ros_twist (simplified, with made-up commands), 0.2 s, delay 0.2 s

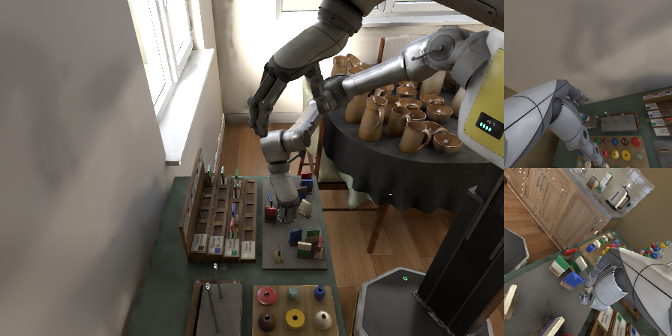R 532 -275 104, 7 0 -100, 14 99 2, 6, tips 16 35 134, 17 66 135, 6 47 80, -11 43 71. L 648 -89 599, 0 0 -100, -100 0 0, 104, tips 9 10 133, 25 -112 135, 6 -113 135, -11 -113 131. Base. Camera 898 336 888, -30 -71 -64, -91 41 -3

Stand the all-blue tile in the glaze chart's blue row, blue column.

right_twist: {linear: {x: -0.016, y: 0.030, z: -0.004}, angular: {x: 0.00, y: 0.07, z: 0.05}}
right_gripper: {position: 0.007}
right_thumb: {thumb_x: 0.000, thumb_y: 0.000, thumb_z: 0.000}
right_index: {index_x: 0.000, index_y: 0.000, index_z: 0.000}
right_middle: {middle_x: 0.000, middle_y: 0.000, middle_z: 0.000}
right_ring: {ring_x: 0.000, ring_y: 0.000, ring_z: 0.000}
left_twist: {linear: {x: 0.000, y: 0.000, z: 0.000}, angular: {x: 0.00, y: 0.00, z: 0.00}}
left_gripper: {position: 0.104}
left_thumb: {thumb_x: 0.000, thumb_y: 0.000, thumb_z: 0.000}
left_index: {index_x: 0.000, index_y: 0.000, index_z: 0.000}
left_middle: {middle_x: 0.000, middle_y: 0.000, middle_z: 0.000}
left_ring: {ring_x: 0.000, ring_y: 0.000, ring_z: 0.000}
cmd_vel: {linear: {x: 0.000, y: 0.000}, angular: {z: 0.00}}
